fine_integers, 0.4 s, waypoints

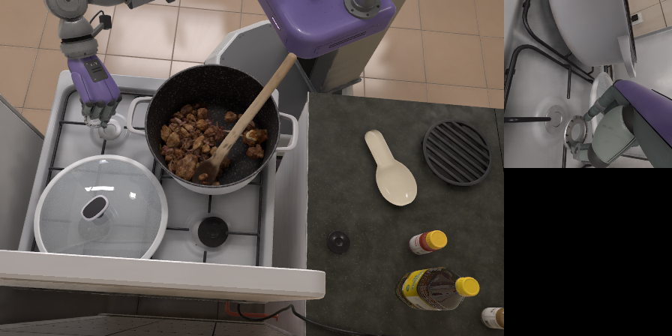R 620 199 36, 47 18 -87, -36 93 0, 18, tips 14 17 122, 15 66 123, 7 33 70, -8 28 64, -17 31 56. Camera 546 645 825, -20 -25 -95, -90 44 7
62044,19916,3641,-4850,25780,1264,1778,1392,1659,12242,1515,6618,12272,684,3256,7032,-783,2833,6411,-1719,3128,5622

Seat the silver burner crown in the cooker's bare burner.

60883,21081,1366,-5081,25937,478,256,1489,3180,11931,1615,5620,12085,681,3265,7035,-800,2825,6409,-1676,3140,5667
